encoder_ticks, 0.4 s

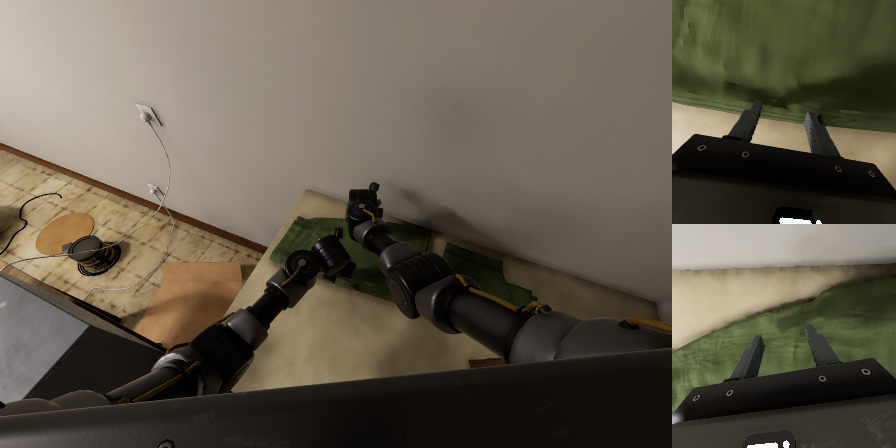R joints 35 -11 -16 40 29 -60 9, 653 -153 853, 30 -16 -94, -30 -95 6, 58. L joints 20 -6 -42 71 -19 -76 34, 481 -41 852, 22 -10 -97, -47 -88 -2, 60. Torso joints 944. Base. Head -5 55. Camera 122 -5 1629, 57 -5 -82, -9 -100 0
2452,1923,1869,2505,2373,1362,2148,58,2280,1975,1568,2855,1827,1178,2439,60,944,0,0,2048,1990,2674

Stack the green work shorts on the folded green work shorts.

2466,1915,1906,2474,2380,1381,2194,58,2307,1962,1545,2812,1764,1193,2525,60,944,0,0,2048,1989,2674
